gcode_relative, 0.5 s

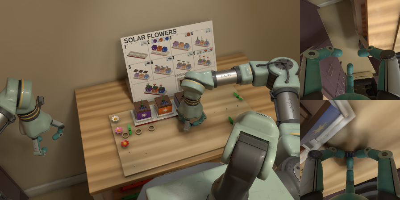R 455 -138 15, 0 0 -100, -92 -38 0, 18, tips 0 -23 133, 20 13 133, -4 2 132. L 447 387 146, 0 -1 -100, 30 -95 1, 42, tips 0 29 133, 25 -14 133, -25 -14 133. Base. Camera -115 177 847, 66 -18 -73, -29 -96 -3

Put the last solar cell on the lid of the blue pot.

T1 G91 G1 X1.5 Y-0.5 Z13.3 A-0.1 B0.0 C1.0 S3.5
T1 M100 (middle) -1.5 1.0 0.3
T2 G91 G1 X0.0 Y0.0 Z0.0 A0.0 B0.0 C0.0 S41.9
